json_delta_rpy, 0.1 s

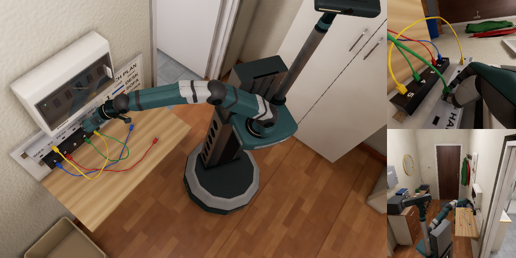R -139 -773 248, -60 -32 -73, 51 -86 -4, 3, tips 18 34 124, 16 58 125, 7 45 62. Base. Camera 563 -676 1373, -42 26 -87, 35 93 11

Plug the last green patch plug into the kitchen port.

{"arm": {"grip": 0.05, "thumb": {"thumb_x": -0.9, "thumb_y": -2.3, "thumb_z": 0.1}, "index": {"index_x": 0.1, "index_y": 2.2, "index_z": -0.8}}}
